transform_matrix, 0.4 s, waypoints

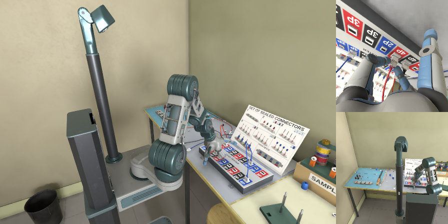R 501 -23 78, 53 4 -85, 17 97 15, 17, tips 0 -17 157, 108 0 151, 0 19 157, -98 0 156. Base. Camera -129 -678 731, 39 83 -40, 89 -45 -5
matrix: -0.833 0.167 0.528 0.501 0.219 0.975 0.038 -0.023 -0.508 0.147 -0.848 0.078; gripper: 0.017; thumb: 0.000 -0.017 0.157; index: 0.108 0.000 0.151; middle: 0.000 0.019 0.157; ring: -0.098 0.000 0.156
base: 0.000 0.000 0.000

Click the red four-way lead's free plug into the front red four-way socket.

matrix: -0.843 0.169 0.511 0.494 0.175 0.984 -0.037 -0.022 -0.509 0.058 -0.859 0.075; gripper: 0.002; thumb: 0.000 -0.011 0.155; index: 0.108 0.000 0.150; middle: 0.000 0.010 0.153; ring: -0.099 0.000 0.155
